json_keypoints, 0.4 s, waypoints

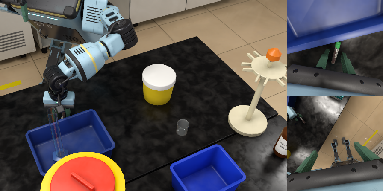R 431 25 348, 0 0 -100, 0 -100 0, 110. L 596 272 35, 1 0 -100, 30 -95 1, 36. Camera 1399 789 1101, -68 -16 -71, -28 96 5
{"right": {"points": [431.2, 24.6, 467.9, 431.3, 89.6, 347.9, 431.2, -40.4, 347.9]}, "left": {"points": [595.2, 272.3, 154.5, 604.4, 245.3, 34.7, 587.5, 298.4, 34.4]}}

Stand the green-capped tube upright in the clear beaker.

{"right": {"points": [431.1, 24.5, 468.2, 431.2, 89.5, 348.2, 431.1, -40.5, 348.2]}, "left": {"points": [618.8, 276.5, 141.1, 626.8, 249.8, 21.1, 610.0, 303.0, 21.1]}}
